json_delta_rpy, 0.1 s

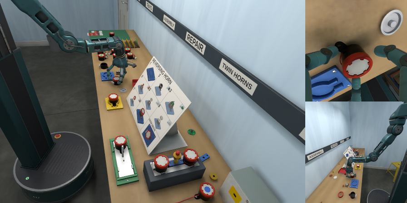R 431 250 30, -15 -31 -94, -43 -83 34, 73, tips 0 -45 152, 39 22 152, -39 22 152. Base. Camera 757 -787 685, -6 79 -60, 99 13 8

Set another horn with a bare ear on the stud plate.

{"arm": {"grip": 0.50, "thumb": {"thumb_x": 0.0, "thumb_y": 1.2, "thumb_z": -0.1}, "middle": {"middle_x": 1.6, "middle_y": -0.5, "middle_z": 0.0}}}
